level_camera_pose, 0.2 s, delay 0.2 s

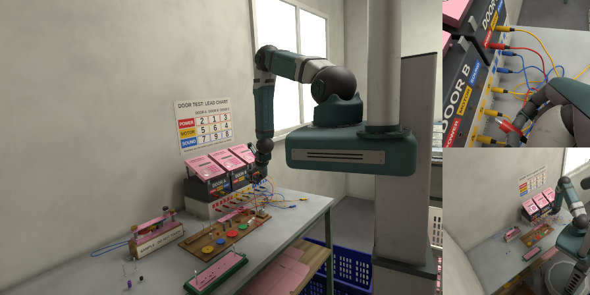R 99 393 1128, -71 69 16, 66 57 48, 0, tips 19 35 106, 19 56 108, 7 45 62. Camera 527, -2 18 98, 99 10 0
R525598532429569516566557548000t500500500i500500500m500500500

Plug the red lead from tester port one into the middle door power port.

R516605533429569512565559548000t501509496i502491495
